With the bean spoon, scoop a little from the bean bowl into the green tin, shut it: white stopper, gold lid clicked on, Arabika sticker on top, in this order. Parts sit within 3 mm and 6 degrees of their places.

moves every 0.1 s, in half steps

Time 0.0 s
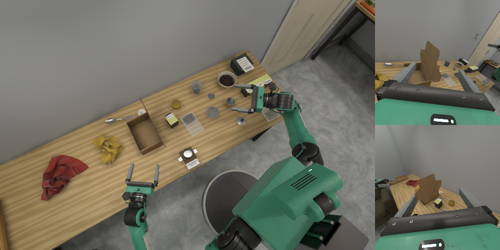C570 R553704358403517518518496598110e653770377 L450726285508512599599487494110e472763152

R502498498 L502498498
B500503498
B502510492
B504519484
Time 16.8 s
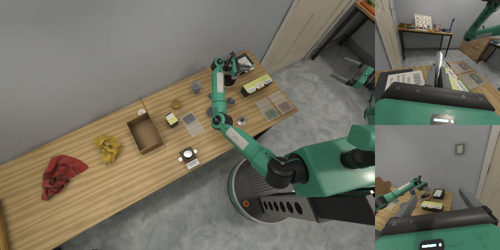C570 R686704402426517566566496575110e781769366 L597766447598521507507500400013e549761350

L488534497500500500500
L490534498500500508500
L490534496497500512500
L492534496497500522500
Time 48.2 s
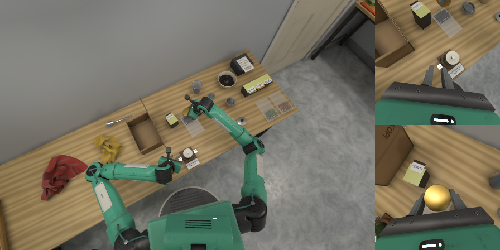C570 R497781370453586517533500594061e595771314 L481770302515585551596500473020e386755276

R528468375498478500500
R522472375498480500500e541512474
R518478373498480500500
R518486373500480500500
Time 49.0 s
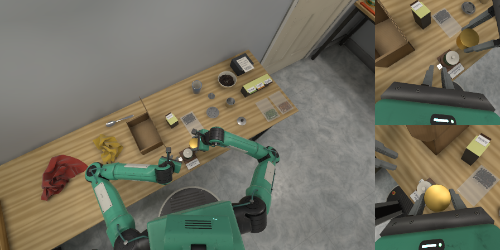C570 R507776318450586503505499600061e614775302 L481770302515585551596500473020e386755276

R513522445498492500500
R507516472
R503506488
hold
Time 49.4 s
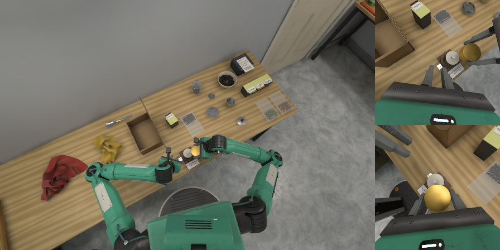C570 R510780311450586501502500600061e617777298 L481770302514585551596500473020e386755276

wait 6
R498498498
hold
hold
hold
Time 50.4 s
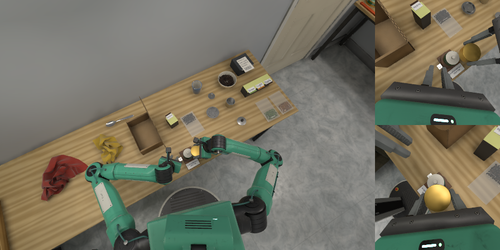C570 R509780311450586501502500600061e617777298 L481770302514585551596500473020e386755276

R484500497502500508500
R468500497501500518500e491528482
R460502496501500526500
R458504496501500526500
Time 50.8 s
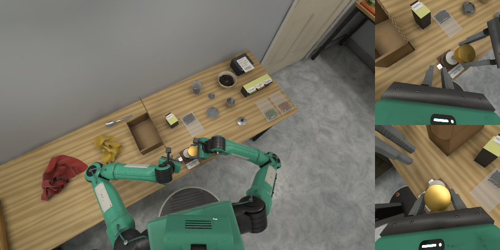C570 R504780310440580501501500600061e616782295 L481770302514585551596500473020e386754276

R468508497501500518500
R482514497502500510500
R492518498
R496518496
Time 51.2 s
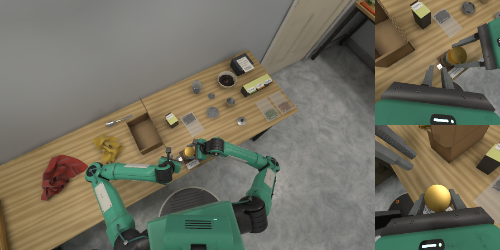C570 R499783310433574501501500600061e616786290 L481770302514585551596500473020e386754276

R496510498
R492502498
R490500498
R492500498500500498500
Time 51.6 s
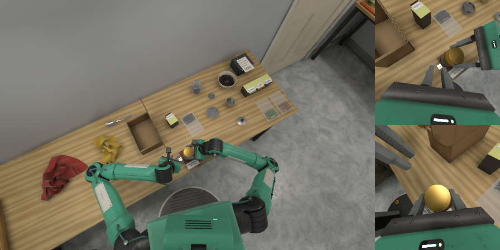C570 R498785310433574501501500600061e615787290 L481770302514585551596500473020e386754276

R494504498499500488500
R494506498499500478500
R494506500499500472500
R496506498499500474500
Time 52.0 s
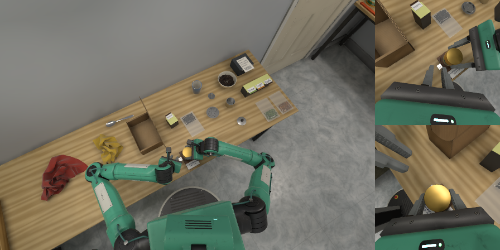C570 R497786310442581501501500600061e608785297 L481770302514585551596500473020e386754276

R500506498501500484500
R502508498
R502504498500500500500
hold
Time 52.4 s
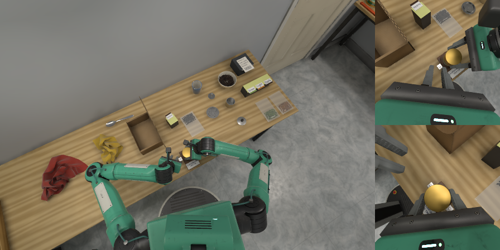C570 R497788310450587501501500600061e605784300 L481770302514585551596500473020e386754276

R500498498
hold
hold
R500504498
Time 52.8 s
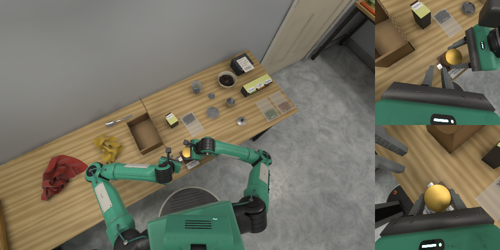C570 R497788310450587501501500600061e605784300 L481770302514585551596500473020e386754276

R500510498
R500514498
R500518498
R500526498
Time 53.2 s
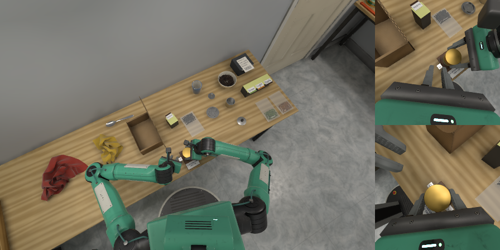C570 R497788310449586501501499600061e606784299 L481770302514585551596500473020e386754276

R500532496
R500532496
hold
R500524496
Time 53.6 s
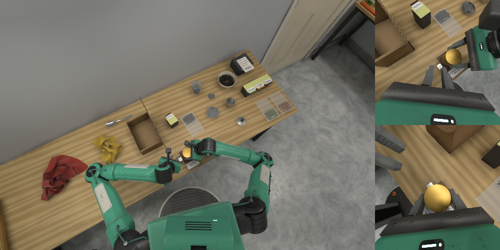C570 R497789310448585502502499600062e607785298 L481770302514585551596500473020e386755276

R500514496
R500506496
R500496496
R500494496
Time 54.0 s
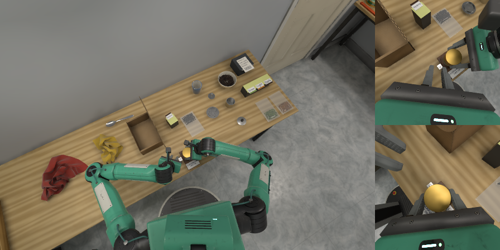C570 R497789310449586501502500600061e606785299 L481770302514585551596500473020e386755276

hold
hold
hold
R500498496500500500524
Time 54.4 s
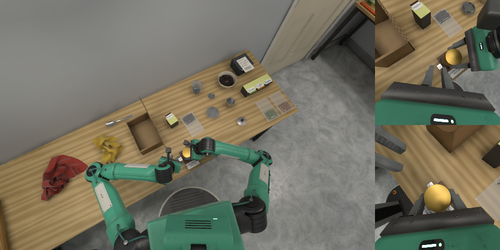C570 R497789310450587501501499600061e606784299 L481770302514585551596500473020e386754276

hold
hold
hold
R500498500
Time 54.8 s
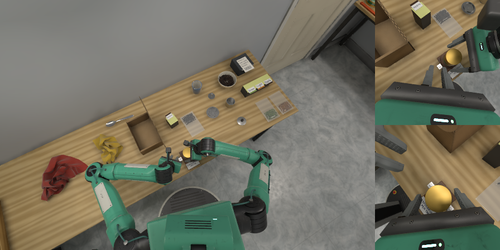C570 R497788310450587501501500600085e606784299 L481770302514585551596500473020e386754276

R502480500498500502500 L500486498e496480506
R504454502496502502500 L500466498e493450516
R495426516488510507500 L500440498e493424524
R482406533477518513500 L500420498e491400524
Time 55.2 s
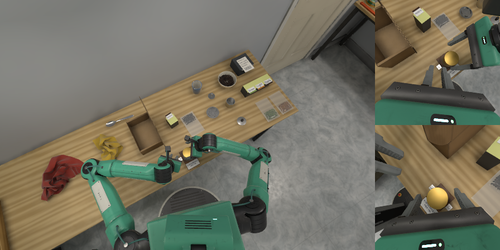C570 R497777313447585498506507600085e604782303 L481761302515585551596500473020e385745279

R471416563465524518500 L500410498e493382520
R464444588457528520500 L500408498e495392512
R463476604451526518500 L500428498e500428504
R467496611449524514500e449506512 L500456498e500466502
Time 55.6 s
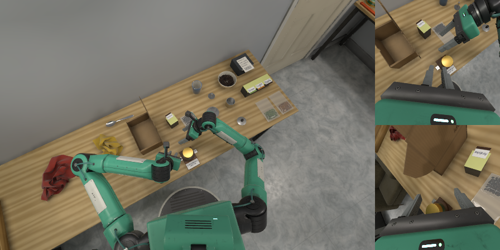C570 R489767333435574482522540589085e595779308 L481744302515585551596500473020e385723282

R471512613450522510500e443506517 L500482498
R473520615450520508500e439496525 L498494498
R475516615450516504500e432476533
R477518611448514500500e422462541
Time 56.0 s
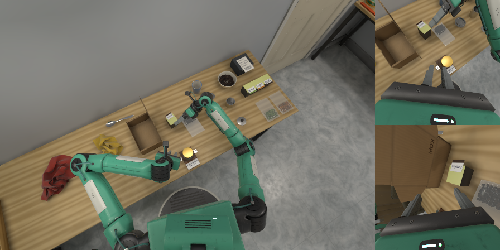C570 R484770358429560465529572563085e582778314 L481743302515585551596500473020e385722282

R475512603450512496500e416446544
R476510591454508494500
R477508575460506492500
R476510551470506493500
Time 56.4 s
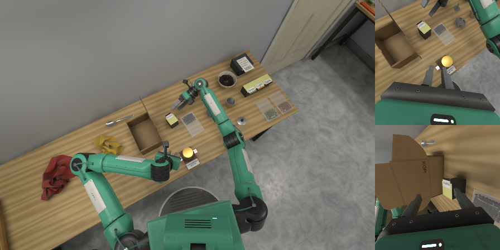C570 R478772377428549450535587534085e564764323 L481743302515585551596500473020e385722282

R479512527480504493500 L502498498
R488508509490502496500
hold
hold
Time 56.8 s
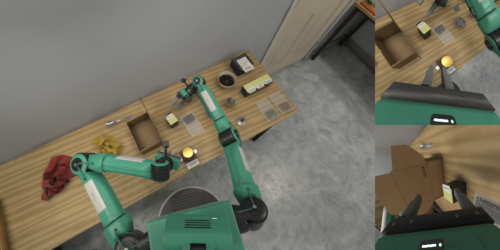C570 R476773379429547447538588528085e557758325 L481743302515585551596500473020e385722283

R502500498
hold
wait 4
R502498496
hold
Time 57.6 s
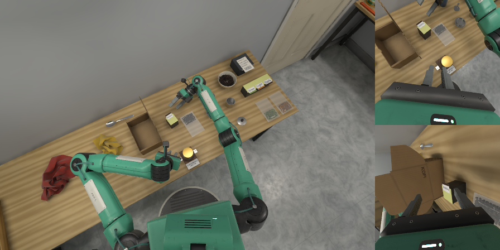C570 R476773379429547448538588528085e557758325 L481743302515585551596500473020e385722283

hold
R494516492500498500460
R487536487500498500460
R483544485500500500461
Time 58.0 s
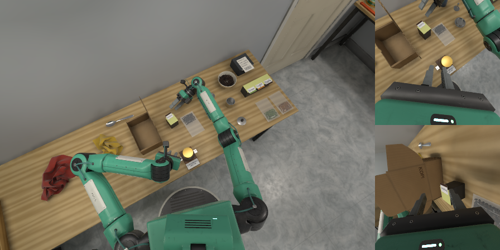C570 R475776379429547447538588528060e556760324 L481743302515585551596500473020e385722283

R483542485
R483534485
R483526483
R483516483
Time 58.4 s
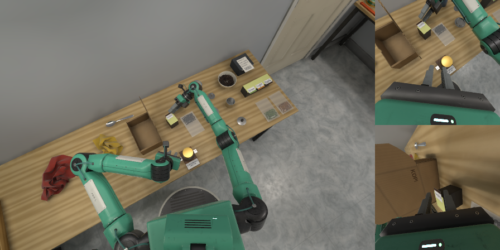C570 R471785376429547447538588528032e554764322 L481743302515585551596500473020e385722283

R485510485
R490506490
R496502494
hold
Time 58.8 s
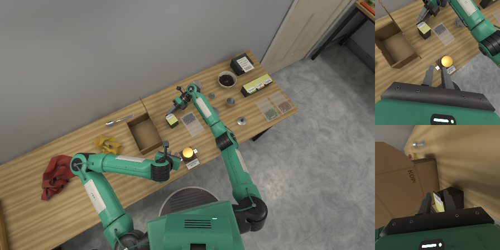C570 R468787374429547447538588528032e554765321 L481743302515585551596500473020e385722283

hold
hold
R500496496500500500468
hold
hold
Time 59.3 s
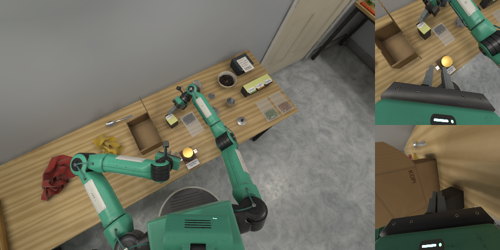C570 R468787374429547447538588528001e554765321 L481743302515585551596500473020e385722283

hold
R502488492
R505464486
R511436472
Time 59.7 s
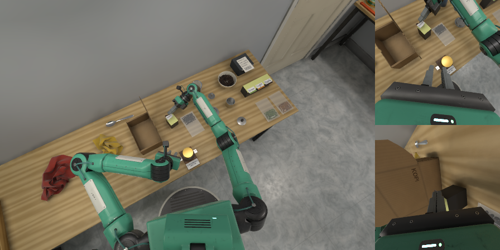C570 R469782372429547447538588528000e555766321 L481743302515585551596500473020e385722283

R520412455500502500500e538522492
R531404439
R535406430500504500500
R540418420500504500500
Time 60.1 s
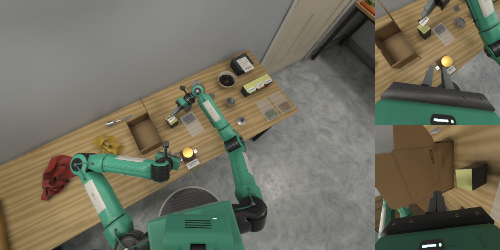C570 R475763359428548450539588528000e566771319 L481743302515585551596500473020e385722283

R546432410500504500500
R552462402498506500500e566544465
R557498400498508500500e570556449
R556532402500506500500e575562437 L506508498
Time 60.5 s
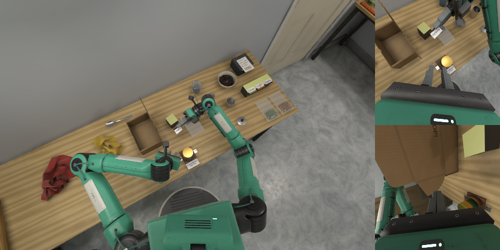C570 R487758338426549454541587526000e582781311 L481743302515585551596500473020e385722283

R556556408500506500500e577560427 L514524503
R552568414500506500500e574556421 L524544507
R548570418500504500500e570548419 L534560510
R537562428e557538429 L536570508
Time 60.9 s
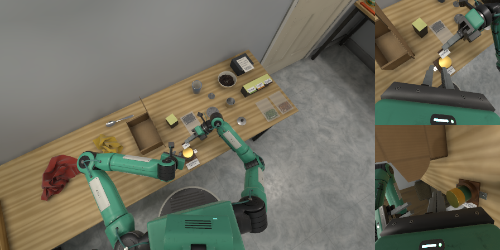C570 R497772320424549457542587524000e598793294 L487754304514585551596500473020e389727285

R526544449498502498500e538524448 L536572508502500500500
R513526471 L526564507
R505512486500500500500 L516550503
R500504494 L506530498
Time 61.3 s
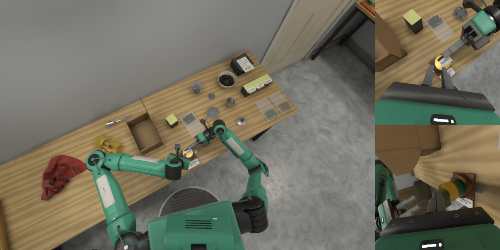C570 R500777315424549458543587524000e604796286 L492767305514585551596500473020e394736287

L502512498
L500504498
hold
hold
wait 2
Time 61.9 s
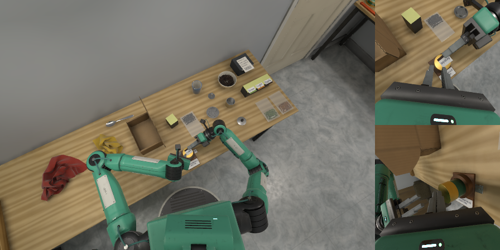C570 R500777315424549458543587524000e604796286 L492768305514585551596500473020e394737287

hold
R498498498
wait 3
R494504494500504500500 L500512508500500500480
R488510491500506500500 L501526518
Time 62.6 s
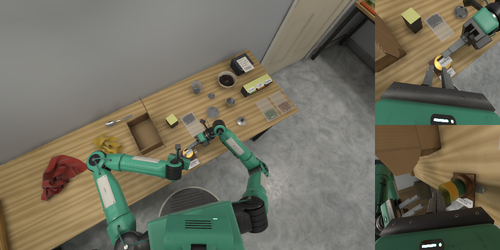C570 R500778314423549458543587523000e604797286 L492769306514585551596500473014e394738287

R490512492 L501534522
R496510494500502500500 L501536522
R498506496 L501536524
L501534522
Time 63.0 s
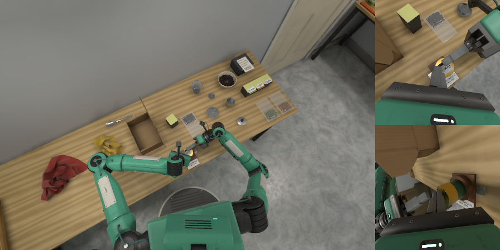C570 R498780313422549460543587522000e604798284 L493776311514585551596500473000e393743285

L501528512
L504522504
L504516500
L502510500
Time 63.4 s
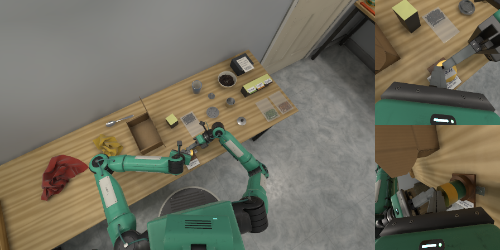C570 R498780313422549460543587522000e604798284 L493782314514585551596500473000e394746285

L502508500
R500496498
hold
R500496498500500500500
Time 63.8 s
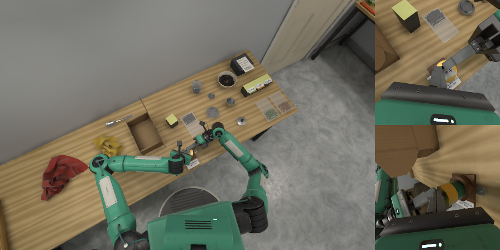C570 R498780313422549460544587522000e604798284 L493782314514584552596500473000e394746285

R500496498500500500512
hold
hold
hold
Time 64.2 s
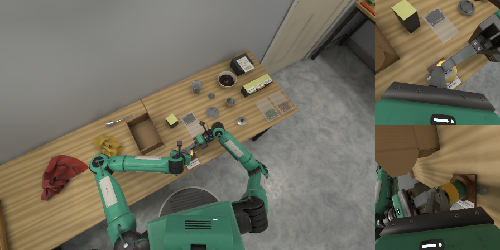C570 R498780313422549460544587522012e604798284 L494782314514584552596500473000e394746285

R504500500
R514498507 L500508498
R528496511 L500512498
R535494518
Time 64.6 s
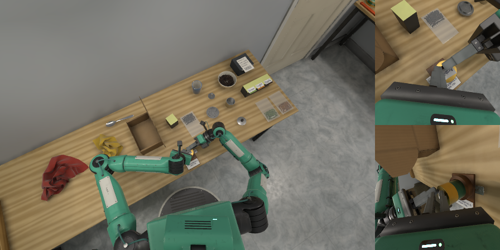C570 R499780314422548460543588522012e605797284 L494782314515584552596499473000e394746285

R543492522 L496512496
R543484520 L498500498
R537474516 L502490498e504488506
R533462516 L526490497e527486521
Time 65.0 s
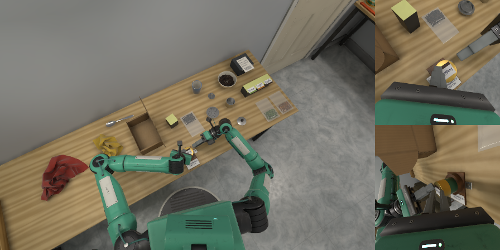C570 R508777318422549460543587522012e611794284 L494782314514584552596500473000e394746285

R529454513 L546494496e549498528
R528454511 L538506498
R524458509 L514512499
R512476505 L498516498
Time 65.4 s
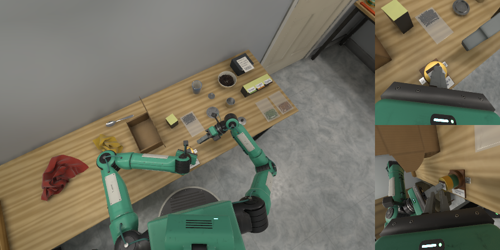C570 R515767322423549460544587522012e613790288 L501783314514585552596501473000e401746289

L496518498
L496508498
L496496498
L498494498
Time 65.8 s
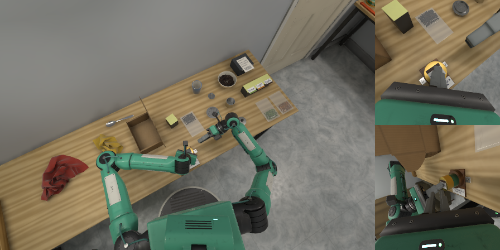C570 R515767322423549460544587522012e614789289 L501782314514584552596500473000e401746289

hold
hold
L498496498
hold
